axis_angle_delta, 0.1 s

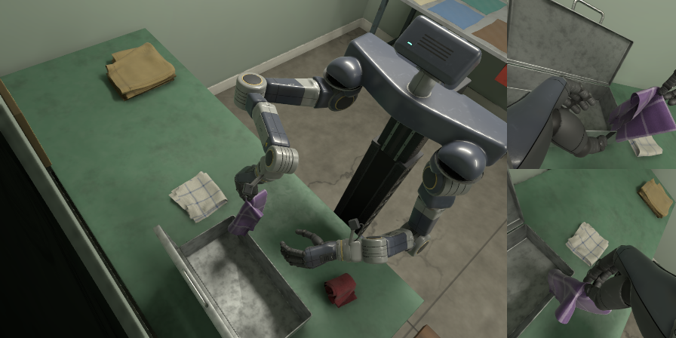R 507 -130 1104, -1 24 -97, 17 -96 -24, 0, tips 15 47 122, 21 58 126, 4 55 124, -13 52 122, -27 54 110. L 468 33 1046, 6 -89 -45, -100 -7 0, 51, tips 15 -14 124, 21 -80 126, 4 -80 125, -12 -81 121, -28 -83 109. Base. Camera 935 265 2041, -44 -40 -80, -77 63 10

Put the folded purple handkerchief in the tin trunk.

right position: 0.0 0.0 0.0; thumb: 0.3 2.0 -1.1; index: -0.1 -1.8 -0.7; middle: 0.0 -0.5 -0.2; ring: 0.0 0.0 0.0; little: 0.0 0.0 0.0
left gripper: 5.2; thumb: 0.0 0.0 0.0; index: 0.0 0.0 0.0; middle: 0.0 0.0 0.0; ring: 0.0 0.0 0.0; little: 0.0 0.1 0.0
